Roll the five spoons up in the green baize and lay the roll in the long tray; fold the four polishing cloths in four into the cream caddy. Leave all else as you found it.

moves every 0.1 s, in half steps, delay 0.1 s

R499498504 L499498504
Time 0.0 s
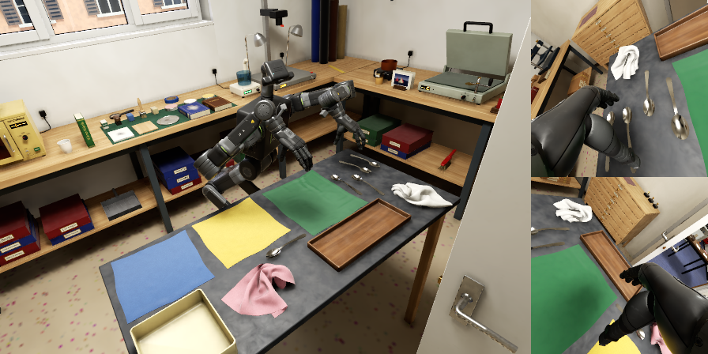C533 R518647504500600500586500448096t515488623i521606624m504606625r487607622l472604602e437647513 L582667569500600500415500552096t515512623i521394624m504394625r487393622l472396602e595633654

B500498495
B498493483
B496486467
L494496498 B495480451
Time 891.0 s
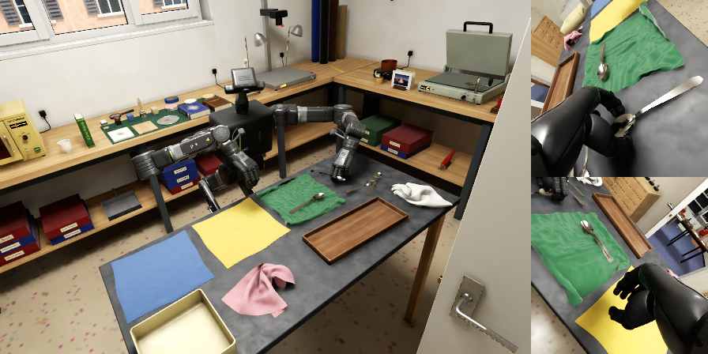C533 R473675520500600500583500444021t515529624i521564625m504565625r488565621l472566610e378643512 L570700553502600503566496575042t515482624i524424625m507425625r490460566l478461560e590661644

hold
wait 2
Lt500495500i500505500m500505500
hold
Lm500505500
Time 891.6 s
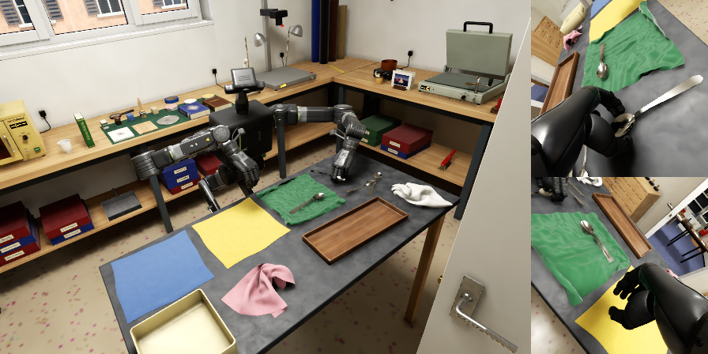C533 R473675520500600500583500444021t515529624i521564625m504565625r488565621l472566610e378643512 L570700553502600503566496575041t515481624i524425625m507425625r490460566l478461560e590661644

Lt500497500i500505500m500505500
Lt500502500m499500500
Li500505500
Lt500496499i500501499m500502499
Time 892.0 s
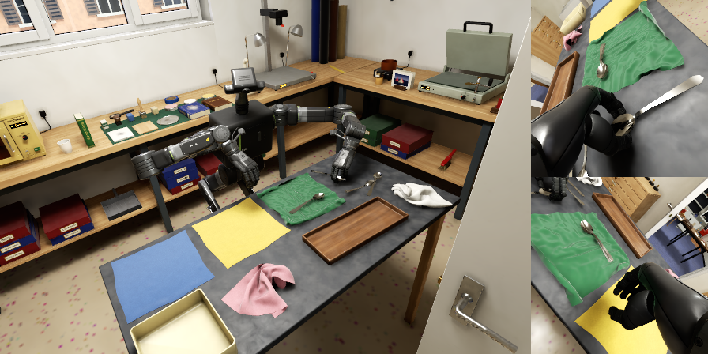C533 R473675520500600500583500444021t515529624i521564625m504565625r488565621l472566610e378643512 L570700553502600503566496575033t515479624i524431625m507430626r490460566l478461560e590661644

Lt501486498i499503499m500507498r500500498l501499498
Lt502478495i499506498m500510497r500500497
Li499508498l501499497
Lt501486496i499508498m500508498r500500497l501500497
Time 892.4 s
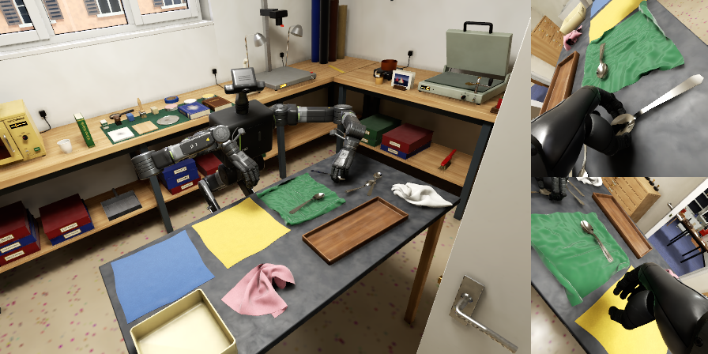C533 R473675520500600500583500444021t515529624i521564625m504565625r488565621l472566610e378643512 L570700553502600503566496575022t516471623i523434625m506434624r490460564l479461558e590661644

Li500506499m500505499r500500497l501500498
Lt500496500i500505500m500504500l500500498
Lt498511505i501497502m500498503r500500505l500500504
Lt498509505i501498502m500499503r500500505
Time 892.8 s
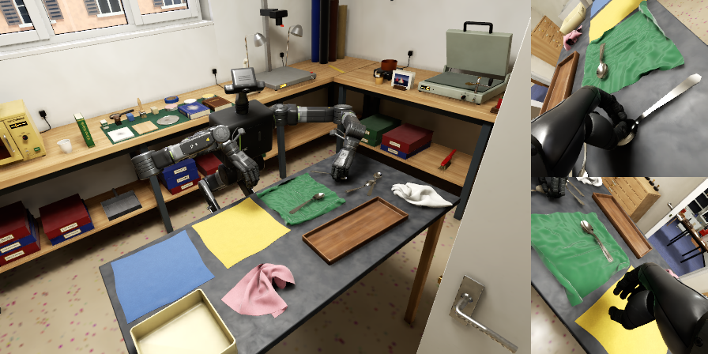C533 R473675520500600500583500444021t515529624i521564625m504565625r488565621l472566610e378643512 L570700553502600503566496575000t517457620i523442623m506442622r490460561l479460555e590661644

Lt499512504i501494502m500501502
Lm500503501
Lm500504500
Lm500505500
